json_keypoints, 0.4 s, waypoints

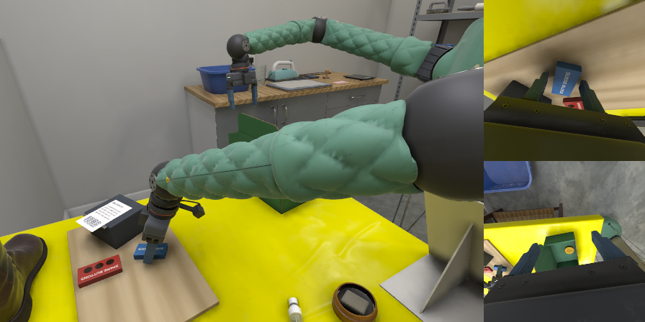R 795 -156 1012, -10 10 -99, -70 -72 0, 100. L 943 411 780, 34 6 -94, -18 98 0, 60. Base. Camera 634 873 1267, 15 -89 -44, -99 -16 -1
{"right": {"points": [806.9, -167.0, 1130.6, 836.5, -112.7, 1011.7, 752.9, -198.4, 1012.0]}, "left": {"points": [903.1, 403.7, 892.5, 936.2, 450.4, 779.7, 950.6, 371.5, 779.7]}, "base": [0.0, 0.0, 0.000]}

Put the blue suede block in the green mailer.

{"right": {"points": [806.5, -166.3, 1130.8, 836.5, -113.0, 1011.4, 752.9, -198.6, 1012.2]}, "left": {"points": [902.5, 404.1, 892.0, 936.8, 445.2, 779.3, 949.0, 378.0, 779.2]}, "base": [0.0, 0.0, -0.001]}
